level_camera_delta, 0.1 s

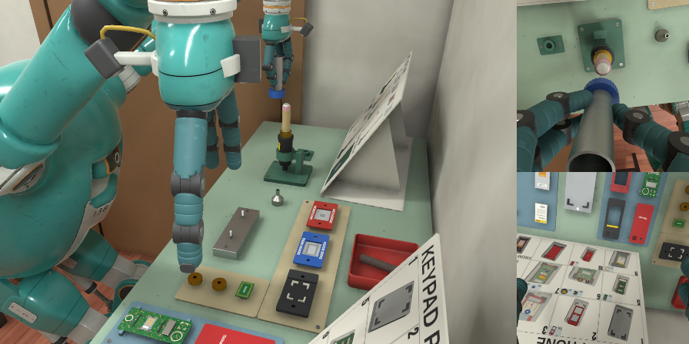R -45 195 308, 0 100 0, 9 0 100, 126, tips 0 -75 146, 12 74 147, -12 74 147. L 39 297 976, 0 100 0, -47 0 -88, 13, tips 0 14 145, 12 -16 146, -12 -15 146. Base. Camera 552, -1 49 87, 100 1 0

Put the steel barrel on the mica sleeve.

R500500500 L505502496499500495487t500474486i500520491m500522490 B500500500
